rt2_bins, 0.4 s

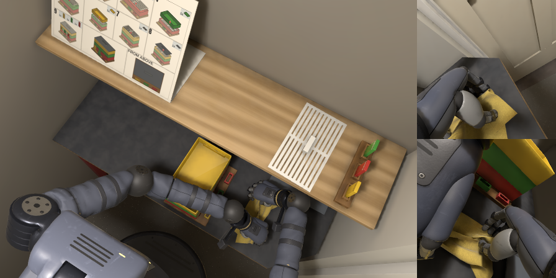R 502 -222 735, 0 -1 -100, 3 100 -1, 20, tips 15 34 123, 21 69 125, 4 69 125, -13 66 122, -28 68 110. L 370 -265 736, 0 -1 -100, -4 100 -1, 26, tips 15 -17 124, 21 -60 127, 4 -56 125, -12 -53 122, -28 -59 109. Base. Camera 160 -166 2115, 31 16 -94, 51 -86 3

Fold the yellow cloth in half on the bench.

0 128 128 127 128 128 128 224 128 129 128 127 126 127 128 126 128 128 126 128 128 126 128 128 128 128 128 128 128 216 128 128 128 128 132 128 128 133 128 128 131 128 129 133 128 128 128 128
